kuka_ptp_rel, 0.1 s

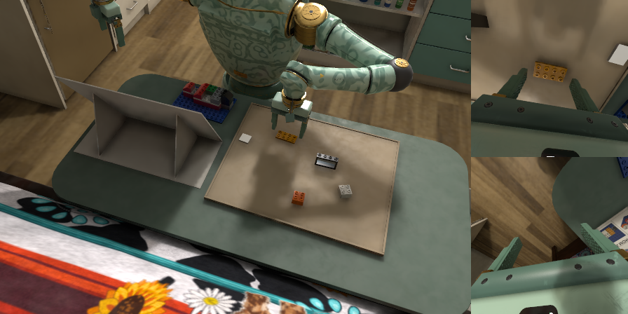R joints 139 74 -90 124 -120 134 -157, 455 -332 183, 0 0 -100, 35 94 0, 110. L joints 96 79 -71 138 127 -115 -77, 422 312 44, -1 0 -100, 9 -100 0, 80. Torso joints 90. Base. Camera 1272 590 957, -56 -31 -77, -50 87 2

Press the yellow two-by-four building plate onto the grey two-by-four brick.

L: PTP_REL {A1 -1.01, A2 -0.18, A3 -0.26, A4 -0.23, A5 -1.60, A6 0.96, A7 -0.59}
